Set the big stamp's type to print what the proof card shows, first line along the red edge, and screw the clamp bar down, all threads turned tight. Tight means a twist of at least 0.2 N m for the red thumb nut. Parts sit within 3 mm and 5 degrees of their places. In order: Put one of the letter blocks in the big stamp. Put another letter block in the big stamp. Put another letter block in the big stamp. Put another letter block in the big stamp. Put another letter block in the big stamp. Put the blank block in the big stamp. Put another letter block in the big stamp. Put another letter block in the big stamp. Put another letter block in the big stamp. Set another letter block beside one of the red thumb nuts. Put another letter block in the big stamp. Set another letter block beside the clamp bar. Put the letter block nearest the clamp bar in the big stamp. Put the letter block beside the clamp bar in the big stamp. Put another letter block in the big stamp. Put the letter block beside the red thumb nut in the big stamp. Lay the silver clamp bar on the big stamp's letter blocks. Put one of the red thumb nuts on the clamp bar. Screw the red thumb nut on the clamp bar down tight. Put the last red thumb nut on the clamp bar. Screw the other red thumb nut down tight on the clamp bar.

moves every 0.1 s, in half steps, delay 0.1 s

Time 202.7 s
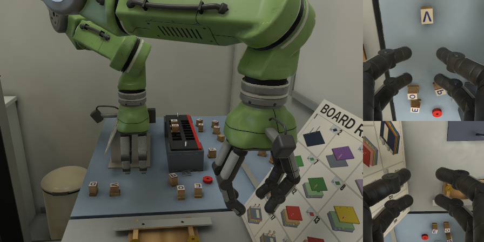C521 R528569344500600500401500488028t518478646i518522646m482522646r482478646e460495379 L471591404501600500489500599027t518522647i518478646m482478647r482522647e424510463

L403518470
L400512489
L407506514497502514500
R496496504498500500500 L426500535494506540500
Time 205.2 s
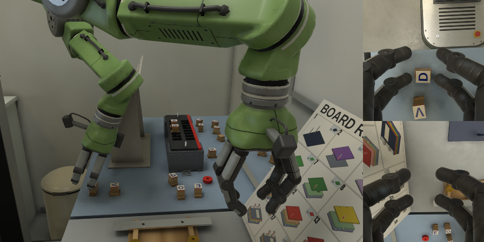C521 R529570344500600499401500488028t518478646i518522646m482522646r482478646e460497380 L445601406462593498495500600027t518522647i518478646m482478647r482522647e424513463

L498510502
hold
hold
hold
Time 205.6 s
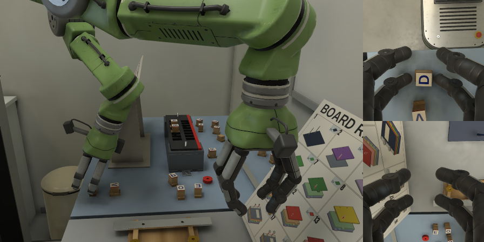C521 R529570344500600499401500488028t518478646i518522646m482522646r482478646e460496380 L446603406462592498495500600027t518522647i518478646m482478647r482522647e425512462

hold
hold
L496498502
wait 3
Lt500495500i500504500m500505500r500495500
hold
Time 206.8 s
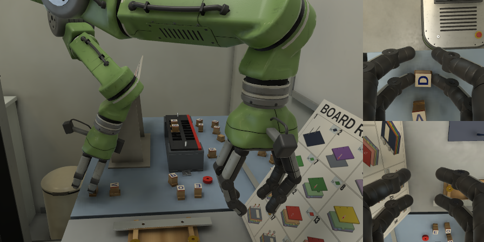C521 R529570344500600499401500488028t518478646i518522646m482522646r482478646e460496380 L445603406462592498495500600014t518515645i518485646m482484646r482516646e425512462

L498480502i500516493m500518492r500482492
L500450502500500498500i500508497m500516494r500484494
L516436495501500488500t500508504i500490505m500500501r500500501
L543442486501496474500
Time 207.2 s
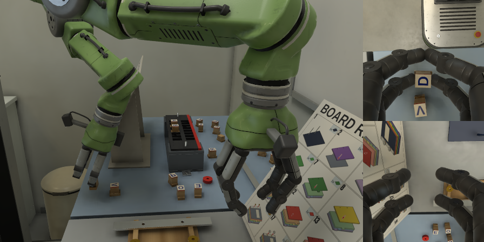C521 R529570344500600499401500488028t518478646i518522646m482522646r482478646e460496380 L447595405465594498494500600000t518509644i518493643m482484646r482516646e423512465

L567458477504494462500m500500501r500500501
L583476474504494456500
L591484484504494460500m500502500r500498500
L594482506503496472500
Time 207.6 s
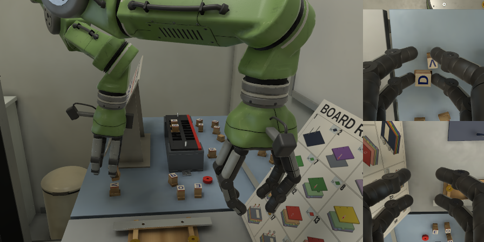C521 R529570344500600499401500488028t518478646i518522646m482522646r482478646e460496379 L462590401489599499491500600014t518515647i518485646m482483647r482517647e423511463

R493502516498494500500 L595476526501496482500m500503499
R488512542496482498500 L590470542r500497499
R483524571492466498500 L586468550
R478532593486450495500 L584466552m500503499
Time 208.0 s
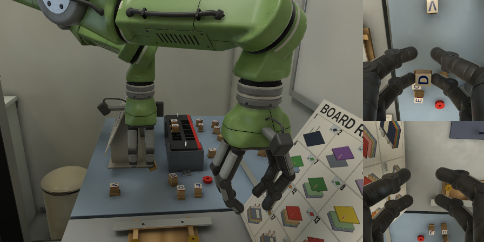C521 R527572351501600497403501476028t518478646i518522646m482522646r482478646e456502385 L484584407499600499488501599014t518515647i518485646m482483647r482517647e431506463

R475536605484436493500 L584468552500506500500r500497499
R473540605484428491500 L584470554502516500500
R473540603484424489500 L575476558502540498500r500496499
R473540603487422487500 L559484563500568500500m500504499
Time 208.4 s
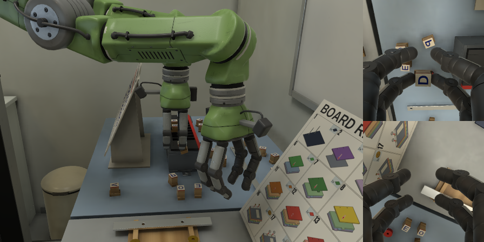C521 R523580372512599488426500432028t518478646i518522646m482522646r482478646e440513399 L502579418499600500502500600014t518515647i518485646m482483647r482517647e442500465

R473540603489422483500 L537492576502580502500m500504498
R473540603491424482500 L514492587506576506500
R473540601493428482500 L492494598510566508500r500496498
R475542599497434482500 L479494601514554511500e482536541
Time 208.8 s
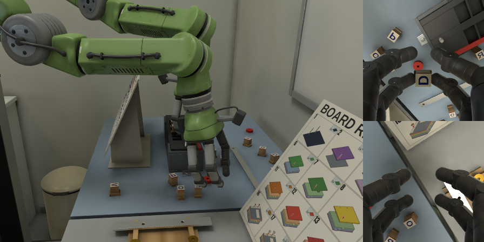C521 R519589394529595491472500404028t518478646i518522646m482522646r482478646e423521407 L506577436496600504553499585014t518515647i518485646m482484647r482516647e444503473

R480544583499448486500 L473496601516548511500m500504499e478536539
R485544555500466492500 L473496599518546511500e474532537
R493532528502482494500 L475494599518546509500r500495499e470532535
R496518510 L475496601520546507500m500505499
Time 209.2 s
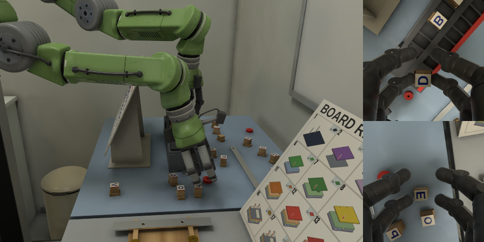C521 R516597406537593500500500400028t518478646i518522646m482522646r482478646e417525409 L501576457493598517579495562014t518515647i518485646m482483647r482516647e437511482

L473496601520544507500
R498498502 L471496601520544505500
L471496601520546503500r500495498
L471496601520546501500
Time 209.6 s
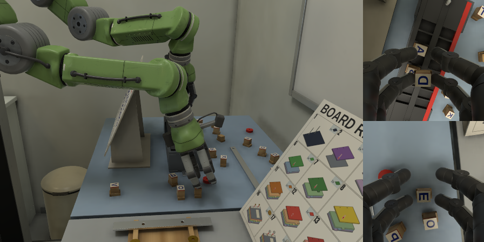C521 R516598407538593501500501400028t518478646i518522646m482522646r482478646e416525409 L496575478498595531594492532014t518515647i518485646m482484647r482516647e427519490

L476506583518538501500m500506498
L484522553512524501500
L491528526506512500500
L496516510
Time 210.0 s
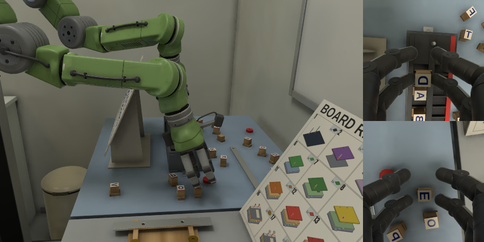C521 R516598407538593501500501400028t518478646i518522646m482522646r482478646e416525409 L493579491504592539599490512014t518515647i518485646m482484647r482516647e419525495

L498502502502502498500
Lr500494498
hold
hold
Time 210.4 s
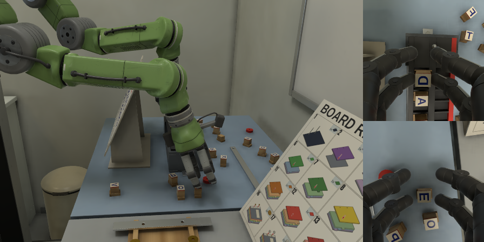C521 R516598407537593501500501400028t518478646i518522646m482522646r482478646e416525409 L493579491505592539599490511014t518515647i518485646m482484647r482516647e418525495

Lm500507497
R498498500
hold
hold
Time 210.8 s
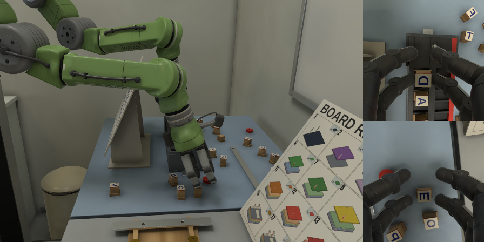C521 R516598407538593501500501400028t518478646i518522646m482522646r482478646e416525409 L493579491505592540599490511014t518515647i518485646m482484646r482516647e418525495

hold
R498510502500498500500 L500516502496500498500
R498524502498494500500 L500530502494502496500r500493498
R500526500 L500530502m500507498
R500518500 L498520500
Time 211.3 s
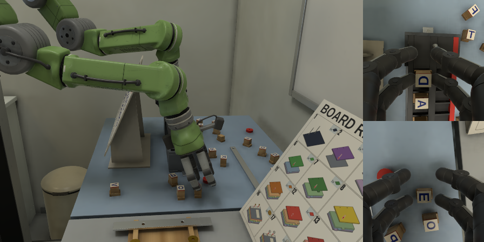C521 R516600407537593501502500400028t518478646i518522646m482522646r482478646e417525409 L494583491506592538599489511014t518515647i518485646m482484646r482516647e418526496

R498508500 L498510500
L496506500
L494504500m500507498
hold
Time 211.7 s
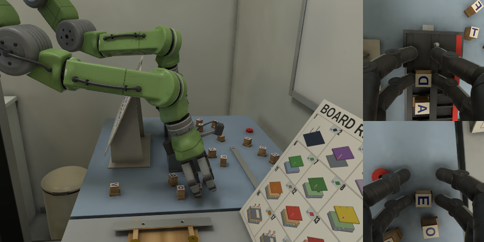C521 R516603407537593501503500400028t518478646i518522646m482522646r482478646e417526409 L494586491507593537599488511014t518515647i518485646m482484646r482516647e417527496

L498504500498500506500
L504508502498500510500r500492498
hold
L500502502500500504500
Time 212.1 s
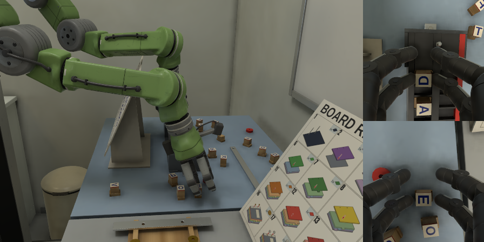C521 R516603407537593501503500400028t518478646i518522646m482522646r482478646e417526409 L494587491503593536599493511014t518515647i518485646m482484647r482516647e420526496

Lm500507498r500492497
hold
Rt500502500i500498500m500498500r500502500 Lt500503500i500497500m500505498r500495497
Rt500505500i500495500m500495500r500504500 L498498500t500507500i500493500m500500498r500500497
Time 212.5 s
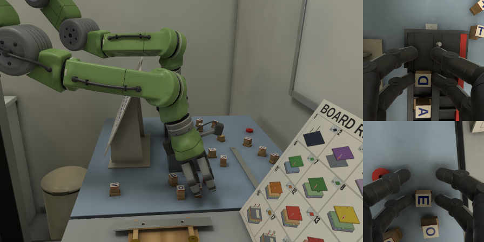C521 R516603407537593501503500400028t518478646i518522646m482522646r482478646e417526409 L494587491502593536599494511014t518515647i518485646m482484647r482516647e420526495

Rr500504500 Lm500499498r500501498
Rt500504500i500495500m500496500r500504500 Lm500498499r500501499
Rt500505498i500492497m500492497r500508497 Lm500498500r500502500
Rt500512495i500483493m500483493r500518493 Lm500497500r500503500
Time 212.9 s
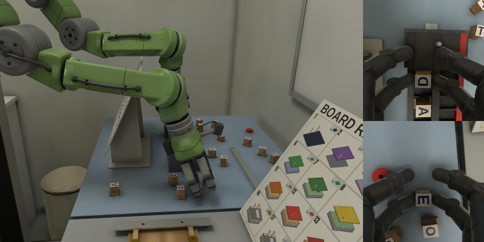C521 R516603407537593501503500400017t518484646i518517646m482517646r482483646e417526409 L494587491502593536599494511027t518522647i518478647m482482645r482517645e420526495

Rt500514494i500480491m500478490r500522490 Lm500497501r500504501
Rt500509496i500488494m500481492r500519492 Lm500497501r500503502
R498492502500502500500t500492504i500511505m500500501r500500501 L498498502
R498466502500508500500 L498488502
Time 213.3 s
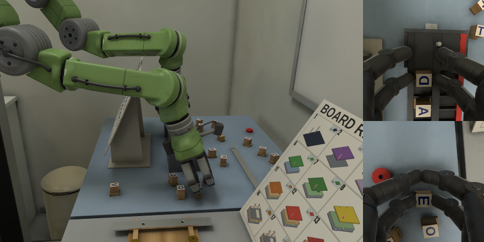C521 R516603407537593501503500400000t518493643i518505641m482515646r482485645e417526409 L494587491502593536599494511028t518522647i518478647m482479646r482522646e420526495

R498436508500516500500m500500501r500500501 L498476504500498500500
R497408526498530500500 L497460514496490500500
R492396550496546502500m500498500 L495452532492476498500
R488408582494558502500r500502500 L493462564484448497500
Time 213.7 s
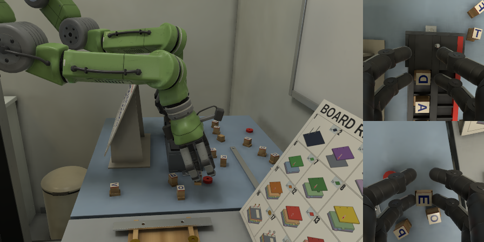C521 R515589410537593494487499401014t518485647i518515646m482517647r482483647e415523410 L494581492501594535599493516028t518522647i518478647m482478646r482522647e420524497

R487434608494566502500 L490482592478422497500
R486462626496570504500m500497499r500503500 L489496604474408493500
R486480631496572504500 L489502604475404487500
R484490631496572504500r500503499 L487504600477406483500
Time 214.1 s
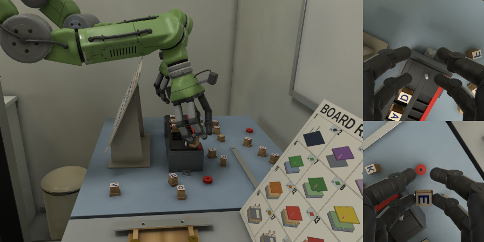C521 R513577428530593478449496414015t518485647i518516646m482517647r482483647e421520416 L492578507491598519580496559028t518522647i518478647m482478646r482522647e421522504

R482492631496572504500m500497499 L486502595481412481500
R480492629498570506500 L484500579489432483500
R482492627500566506500r500503498 L487500561495454488500
R482494621500556504500m500496499r500504498 L492500534498478494500
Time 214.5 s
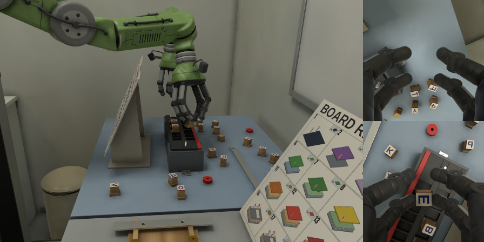C521 R509576458509592462410491456015t518485647i518516646m482517647r482483647e442509439 L489579528498600500527500596028t518522647i518478647m482478646r482522647e414523513

R485500611502548502500
R490512582502534502500 L500498498502500500500
R494520546504520502500m500496498
R495518518504508500500r500504499e515486515 L498498496e504508500
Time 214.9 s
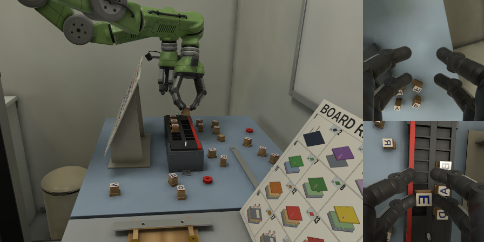C521 R506578478495591460402488486015t518485647i518516646m482517647r482484647e453498455 L489579531500600500521500598028t518522647i518478647m482478646r482522647e414523513

Re506490504
Rm500495498
hold
Rr500505499
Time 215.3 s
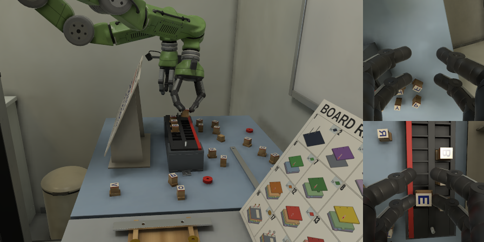C521 R506579480495592461401489488015t518485647i518516646m482516646r482483647e454497455 L489579531500600500521500598028t518522647i518478647m482478646r482522647e414524513

hold
R500498496m500495499r500505498
R500498494 L500498496
Rr500506498 L500498494
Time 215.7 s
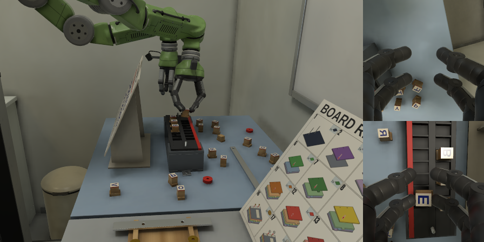C521 R506580480495592462401489487015t518485647i518516646m482516647r482484647e454497455 L489579531500600500521500598028t518522647i518478647m482478646r482522647e414524513

hold
hold
hold
R496512498500502500500
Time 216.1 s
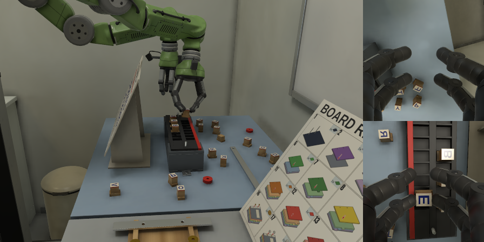C521 R506580479495592462401489487015t518485647i518516646m482516647r482484647e454497455 L489579530500600500521500598028t518522647i518478647m482478646r482522647e414524513

R496526498500502498500
R496526498m500494498
R496516498
R496510498r500506498
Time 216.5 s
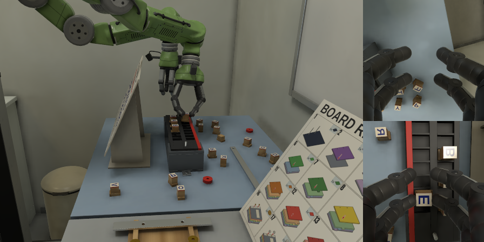C521 R506584479495592461401490488015t518485647i518516646m482516647r482484647e455497456 L490579530500600500521500598028t518522647i518478647m482478646r482522647e414524513

R498506498
R500502498
R502500498m500493498
R500506498500500494500
